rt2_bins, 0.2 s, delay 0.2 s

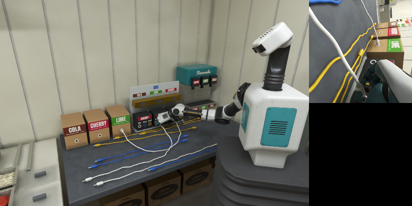R 524 -583 50, 40 -52 -76, 78 62 -1, 4, tips 19 33 107, 18 58 108, 7 45 62, -10 44 56, -22 42 50. Base. Camera 297 786 753, 18 -92 -35, -98 -19 0

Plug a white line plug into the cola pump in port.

0 131 125 127 128 128 128 255 128 128 128 128 128 128 128 128 128 128 128 128 128 128 128 128 128 128
